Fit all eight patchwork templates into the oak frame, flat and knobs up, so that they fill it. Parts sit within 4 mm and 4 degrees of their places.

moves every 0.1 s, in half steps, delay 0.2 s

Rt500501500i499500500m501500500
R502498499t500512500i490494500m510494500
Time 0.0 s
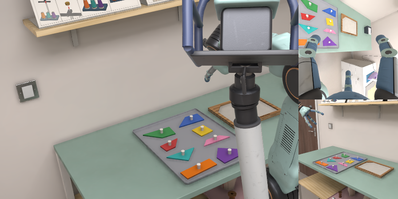C526 R555630560521567571595469500142t500418647i571541647m429541647e577583436

R497498499501500502500
R484500497499496503500t500510499i491495499m509495499
R460506496498488505500t500507499i491495499m509495499
R438512493499484509500t500506500i490494500m510494500
R417516490496480512500t500505500i490494500m510494500
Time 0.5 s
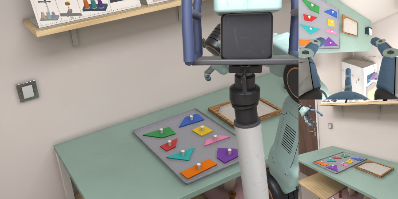C526 R552630559518568571596471503117t500433646i557533647m443533647e578583436

R401522486492476514500t500506500i489494500m511494500
R389528483491476516500t500507500i490494500m510494500
R382538482489476517500t500508500i490494500m510494500
R382546480485478516500t500509500i490494500m510494500
R385554478482480515500t500509500i490494500m510494500
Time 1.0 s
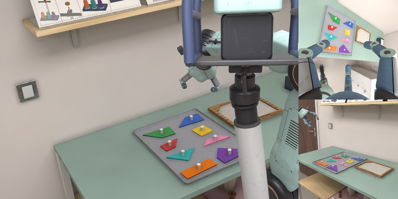C526 R524637555495573568596484524086t500443647i542524647m458524647e582581445

R389560477481484513500t500509500i490494500m510494500
R393564476481486511500t500512500i496498500m504498500
R395572475478488510500t500512500i495498500m505498500
R402578472477490508500t500512500i496498500m504498500
R405582469477492508500t500503499i493496498m507496498
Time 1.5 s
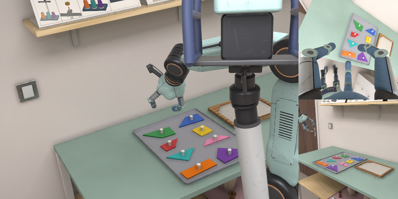C526 R494654549479582553593500538057t500460647i531518647m469518647e572580461

R410584463477492506500t500513496i481488493m519489493
R414586457478492504500t500506499i494496498m506496498
R416588452480494503500t500514496i487492494m513492494
R424588449479494501500t500496502i510506504m490506504
R430584445481494501500
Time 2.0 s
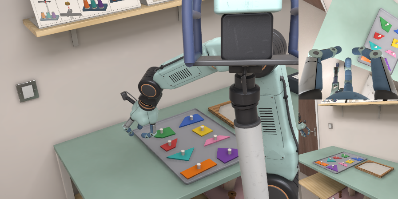C526 R470676538472590535590511542026t500474644i516509642m484509642e554582474

R439574446485494499500
R452562450487494500500
R466546461489496500500
R480528473
R491514486496498501500
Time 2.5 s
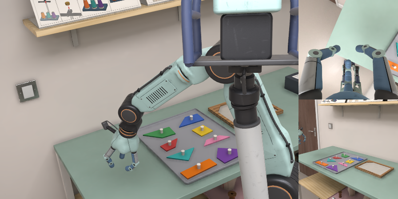C526 R455695524472594521588516544046t500468646i527515647m473516647e539588481

R498506494498498501500
R499502498
hold
hold
hold
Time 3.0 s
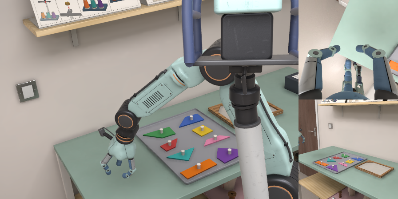C526 R454697522472594520588517545046t500468646i527515647m473516647e537589481

B500499499
B500496498
B500493496
B501489494
B501486493
B501482491
B501479489
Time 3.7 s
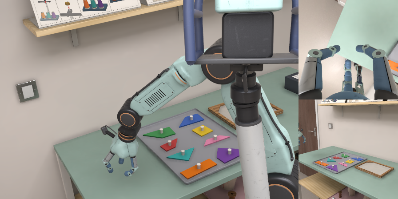C526 R457697527472594520588517544046t500468646i527515647m473516647e541589485

B501477487
B501474485
B501471484
B501468483
B501466482
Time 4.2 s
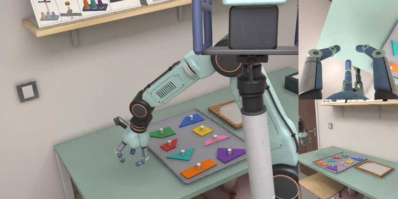C526 R469697544473594521591517539046t500468646i527515647m473516647e550589497

B501466481
B501464480
B501463480
B501461479
B501462479
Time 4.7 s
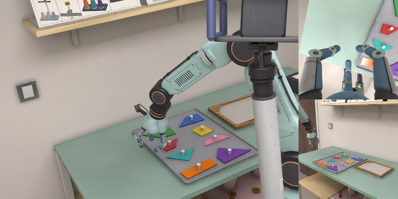C526 R488697565475594523593517532046t500468646i527515647m473516647e565589513

B501461479
B501461479
B501462479
B501463480
B501464480
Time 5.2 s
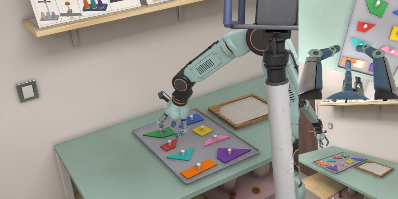C526 R510697588477594525595517524046t500468646i527515647m473516647e583589529

B501466481
B501468482
B501470484
B501472485
B501475486
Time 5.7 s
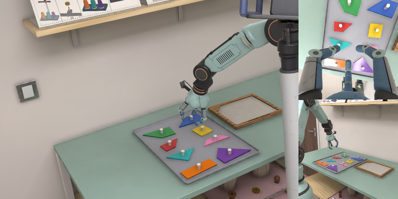C526 R529697604478594527597517518046t500468646i527515647m473516647e599589541

B501478488
B501481490
B501484491
B501487493
B500491495
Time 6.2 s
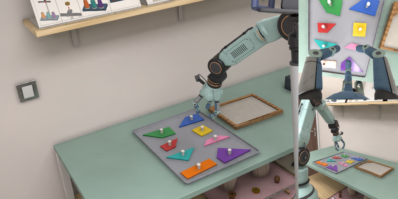C526 R544697615480594528598517514046t500468646i527515647m473516647e610589549

B500494497
hold
hold
hold
R500500500
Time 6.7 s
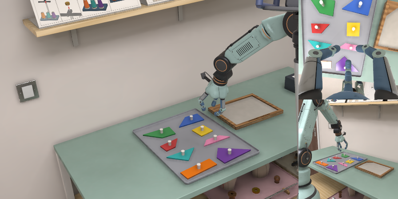C526 R548697618480594528598517512046t500468646i527515647m473516647e612589550

R503500501500502500500
R505500502497504499500
R508504504495508498500
R510528505494510496500
R512558504492510495500
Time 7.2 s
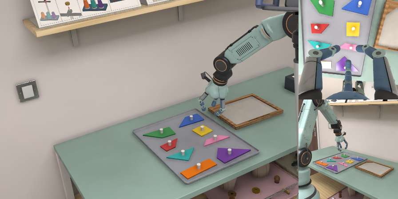C526 R548697618481594527598517510046t500468646i527515647m473516647e612589551

R512590504493510494500
R510608505494510496500
R505598502
R503572501500502500500
R502538499
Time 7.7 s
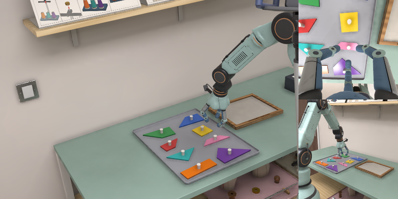C526 R552717619488597522599513500046t500468646i527515647m473516647e603597562

hold
hold
R500500500
R500502500t500504500i495498500m504497500
R500508500
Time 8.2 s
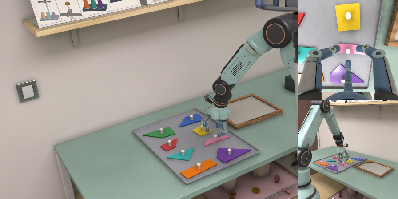C526 R552724619488597523599513500046t500468646i527515647m473516647e601599564

R499516498t500504500i495497500m504497500
R499524498t500504500i496497500m505497500
R502526499t500504500i496497500m505498500
R500522500t500504501i495497500m505498500
R500516500t500504501i495497500m505497500
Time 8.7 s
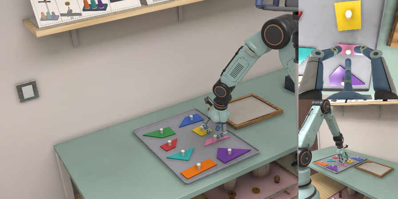C526 R552729619488597523599513500031t500475646i520512647m480512647e599601566

R500510500t500505500i495497500m504497500
R500506500t500506500i495497500m505497500
Rt500506500i495497500m505497500
Rt500505500i495497500m505497500
Rt500506500i495497500m505497500
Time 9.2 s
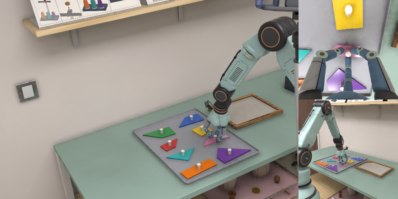C526 R552732619488597523599513500015t500483647i513507647m486508647e598603567

Rt500502499i497499499m503499499
Rt500507496i490495494m509495494
Rt500512493i483491489m516491489
Rt500515491i480489486m520489486
Rt500514492i481489487
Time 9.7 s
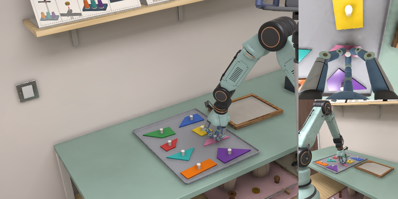C526 R552732619488597523599513500010t500486646i511506647m488507647e598603567

R500498500t500514493m519489488
R500490500i482491489
R500478500
R501464504500498500500
R502454512498496501500
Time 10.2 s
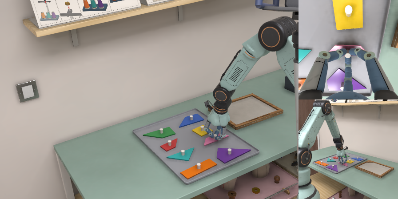C526 R552730619488597523599513500008t500487646i510505646m489506646e599601566

R501448532498490501500
R504452552499480498500
R508460578499472498500
R513474600497466499500
R521486614497460499500
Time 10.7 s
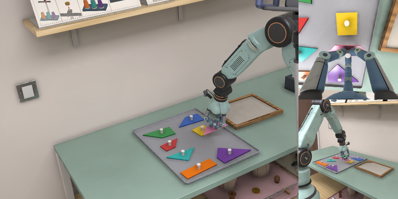C526 R553718627486597521599512511008t500487646i510505646m489506646e604599566

R527498620497458499500
R534506620500458500500
R539510622500458500500
R544512618502458499500
R545516611502462499500
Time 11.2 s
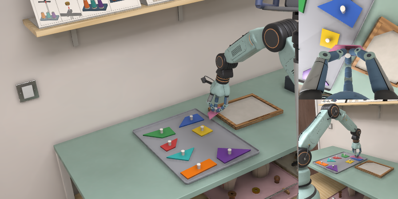C526 R560716658481597512588512545008t500487646i510505646m489506646e606614585

R539514588502470499500
R532512563502478499500
R521510539502486499500
R510508520502492499500
R503502508
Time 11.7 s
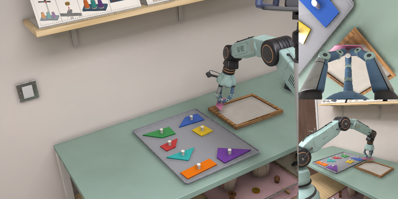C526 R571720683479598506571512569008t500487646i510505646m489506646e610634600

hold
R500500500
hold
R500500500499500498500
R500502500497502492500i482492489m519488488
R501504502496504484500
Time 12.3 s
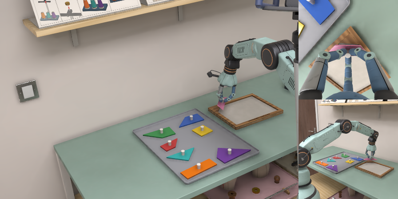C526 R571721684479598506570511570008t500487646i510505646m489506646e610635601

R500510504496504478500
R501518504495504476500
R501524504497504482500
R501528502498502490500
R500524500
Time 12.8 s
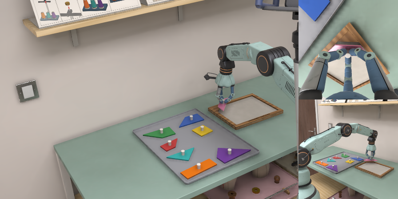C526 R572724684495600502574502568008t500487646i509506646m489506646e605645603

R500518500499500498500
R500516500
R500512500
R498508501
R496506501
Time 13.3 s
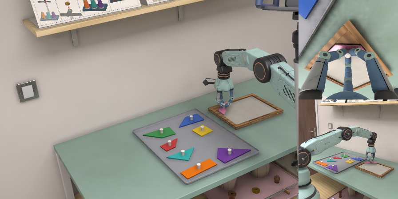C526 R572730685499600502574500567008t500487646i509506646m489506646e604650604

R494506502
R496504500
R497504499
hold
R498500501
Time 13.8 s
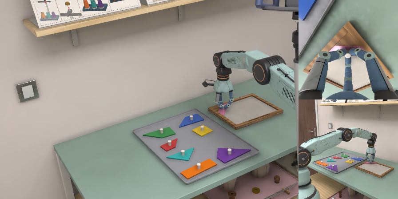C526 R571731685499600502574500567008t500487646i509506646m489506646e604651604

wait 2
Rt500509496i486494493m515491491
R498498501t500503499i495498498m505497498
Rt500499500i501500500m499500500
R498496501t500497500i502501500m497501500
R500490500t500495499i504502499m496502499
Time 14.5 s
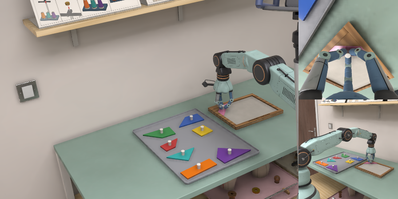C526 R571731685499600502574500567010t500486646i510506647m488507647e603651604

R500484500t500482500i516509499m485509499
R497476499502502499500t500484500i516509500
R490468497503506501500t500490500m490506500
R473464491508516504500t500498500
R456466484515528507500i501501500
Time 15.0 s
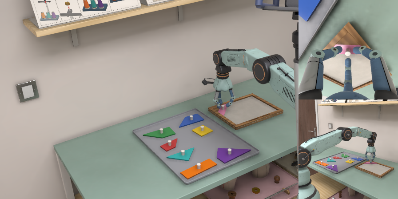C526 R570725685499600503575499566045t500469646i526515646m473515646e603648603

R437472474524542512500
R421482465527550520500
R411496461522556524500
R407506458513558523500
R412512458507556519500
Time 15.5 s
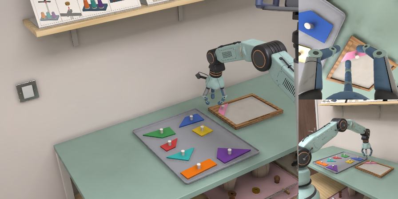C526 R551719678490597524595502531047t500469646i527516646m472516646e598628592

R416514458504552516500
R430516462504544516500
R448514470505534513500
R472508483503520509500
R486506492502510506500
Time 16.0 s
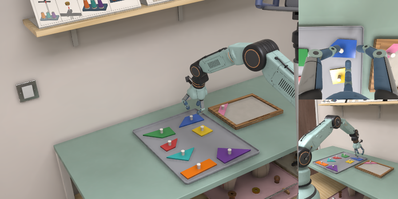C526 R532723668489594533598515490047t500469646i527516646m472516646e588628585

hold
R500502500
hold
hold
hold
R500500500
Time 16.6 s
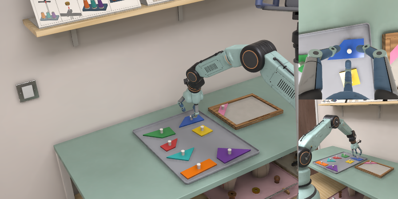C526 R529724667488593535597519484047t500469646i527516646m472516646e587628584

R500506500t500504500i497498500m504498500
R503514501
R503522503t500504500i497498500
R503528503t500504500i497498500m504498500
R503528503t500504500i497498500m504498500
R503522501t500504500i497498500m504498500
R500514500t500504500i497498500m504498500
